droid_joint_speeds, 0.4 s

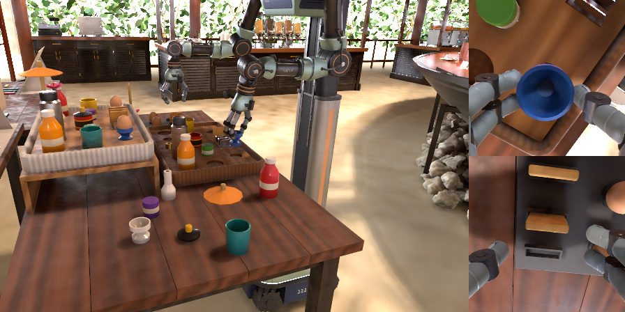R joints 5 19 87 19 -92 -11, 444 -354 889, 0 1 -100, 98 18 0, 68, tips 0 -43 145, 12 42 147, -12 42 146. L joints -18 -2 111 8 -87 29, 342 186 883, 10 -18 -98, -87 -50 0, 42, tips 0 30 145, 12 -30 147, -12 -29 147. Torso joints 890. Base. Camera 781 1272 1259, -34 -86 -37, -93 36 3

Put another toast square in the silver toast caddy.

[0.00, 0.00, 0.00, 0.00, 0.00, 0.00, 0.46, 0.000, 0.000, 0.000, 0.000, 0.000, 0.000, 0.000, 0.000, 0.000, 0.01, 0.03, -0.25, 0.03, 0.24, -0.03, 0.78, 0.000, 0.000, 0.000, 0.000, 0.000, 0.000, 0.000, 0.000, 0.000, 0.000, 0.000, 0.000, 0.000]
